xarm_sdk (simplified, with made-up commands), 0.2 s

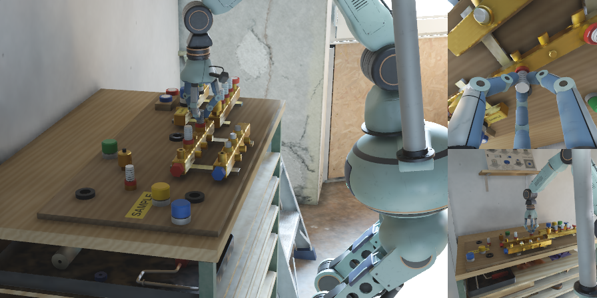R 435 139 108, -1 -1 -100, 89 46 -1, 13, tips 0 -14 146, 13 7 145, -12 6 145. Base. Camera 3 1830 700, 20 -91 -37, -98 -21 0
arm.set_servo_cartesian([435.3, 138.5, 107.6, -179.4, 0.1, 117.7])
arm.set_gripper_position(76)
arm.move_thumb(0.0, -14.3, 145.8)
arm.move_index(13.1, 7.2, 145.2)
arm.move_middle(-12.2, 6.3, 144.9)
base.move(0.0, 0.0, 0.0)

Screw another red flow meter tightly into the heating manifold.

arm.set_servo_cartesian([435.9, 140.5, 108.7, -179.7, 0.3, 91.6])
arm.set_gripper_position(0)
arm.move_thumb(0.0, 3.6, 135.7)
arm.move_index(-8.7, -4.8, 130.1)
arm.move_middle(7.6, -4.8, 131.2)
base.move(-0.1, 0.1, 0.0)
